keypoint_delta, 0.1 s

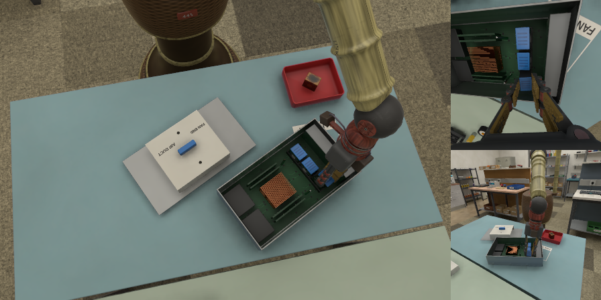R 260 848 182, -7 98 -19, 78 17 60, 27. Camera 914, 1 96 28, 100 -1 0

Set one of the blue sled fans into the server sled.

R502501499520505515480496484
